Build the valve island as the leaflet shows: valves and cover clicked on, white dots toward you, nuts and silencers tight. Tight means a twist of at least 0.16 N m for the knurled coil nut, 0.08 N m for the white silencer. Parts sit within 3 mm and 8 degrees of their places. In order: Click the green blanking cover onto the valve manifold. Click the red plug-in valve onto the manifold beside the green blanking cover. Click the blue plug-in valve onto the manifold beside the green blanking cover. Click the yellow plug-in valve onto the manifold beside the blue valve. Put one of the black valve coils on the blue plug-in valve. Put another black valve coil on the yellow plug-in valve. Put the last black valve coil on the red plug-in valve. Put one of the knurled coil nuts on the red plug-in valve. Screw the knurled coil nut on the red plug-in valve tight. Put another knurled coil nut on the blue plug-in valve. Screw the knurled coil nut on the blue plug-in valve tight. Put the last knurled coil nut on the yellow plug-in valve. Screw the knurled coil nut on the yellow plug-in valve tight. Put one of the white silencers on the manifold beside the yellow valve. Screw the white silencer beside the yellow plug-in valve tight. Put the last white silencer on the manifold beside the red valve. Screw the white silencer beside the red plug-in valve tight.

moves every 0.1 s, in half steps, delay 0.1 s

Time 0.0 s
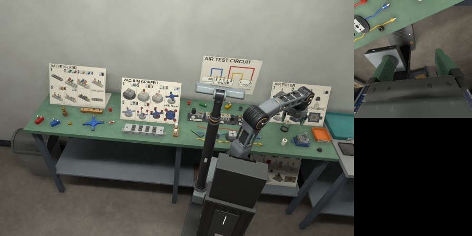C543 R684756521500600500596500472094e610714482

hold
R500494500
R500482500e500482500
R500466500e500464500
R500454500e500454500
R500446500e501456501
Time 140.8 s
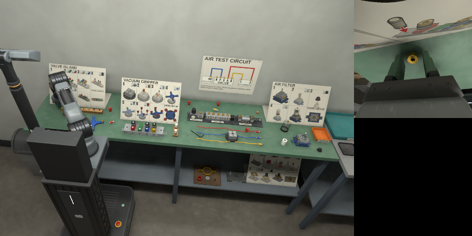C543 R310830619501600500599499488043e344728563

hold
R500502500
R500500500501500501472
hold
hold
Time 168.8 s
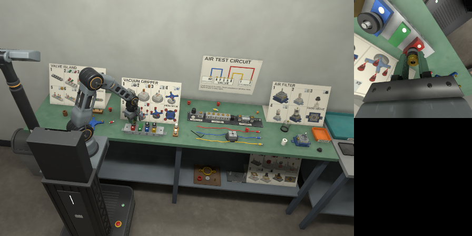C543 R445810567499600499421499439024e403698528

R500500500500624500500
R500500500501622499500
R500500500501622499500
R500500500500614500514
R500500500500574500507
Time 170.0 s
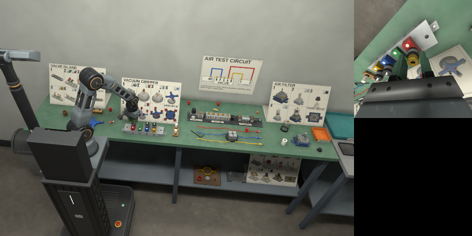C543 R445810567500600500416500554031e403698528

R500500500500400500500
R500500500500378500500
R500500500500378500500
R500500500500378500500
R500500500500378500500
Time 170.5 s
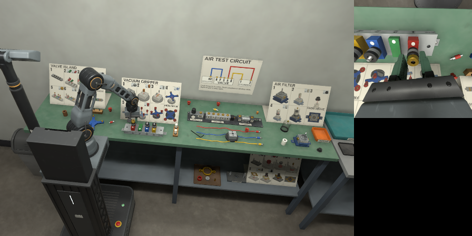C543 R445810567500600500405500468031e403698528

R500500500500378500500
R500500500500378500500
R500500500500378500500
R500500500500376500500
R500498500500376500500
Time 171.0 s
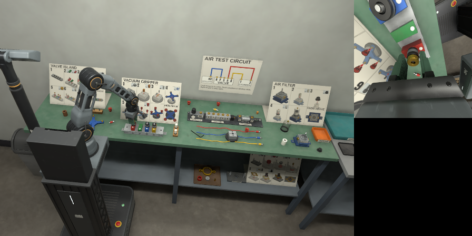C543 R445810567500600500475500403031e403698528

R500498500500378500500
R500500500499378501500
R500500500499378501500
R501500501500378500500
R500500500500378500500
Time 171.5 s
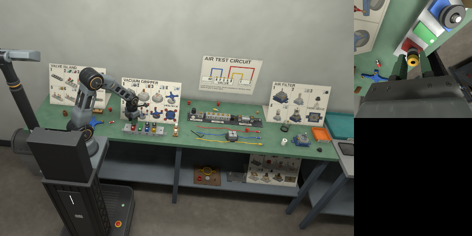C543 R445810567499600499576500435031e403698528

R500500500500378500500
R500500500500378500500
R500500500500378500500
R500500500500378500500
R500500500500378500500
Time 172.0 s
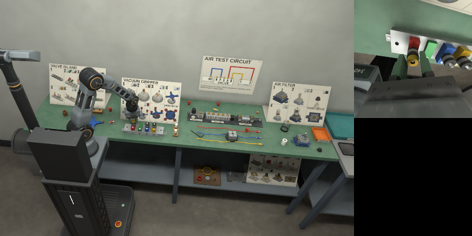C543 R445810567500600499588500548031e403698528

R500500500500378500500
R500500500500378500500
R500500500500376500500
R500500500500376500500
R500500500500386500483
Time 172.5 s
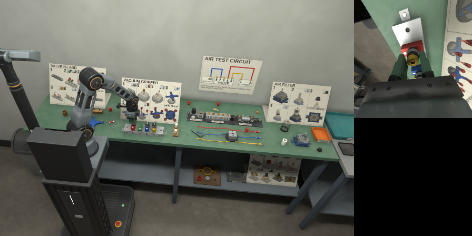C543 R445810567500600499495501600031e403698528

R500500500500428500500
R500500500500472500500
hold
hold
hold
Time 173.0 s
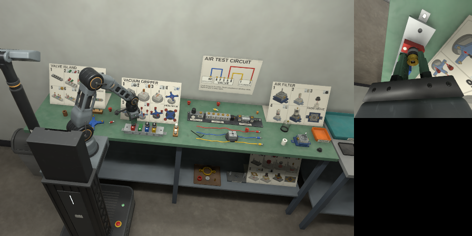C543 R445810567500600499454500589024e403698528

hold
hold
R500500500500548500500
R500500500500596500500
R500500500500620500500
R500500500500620500500
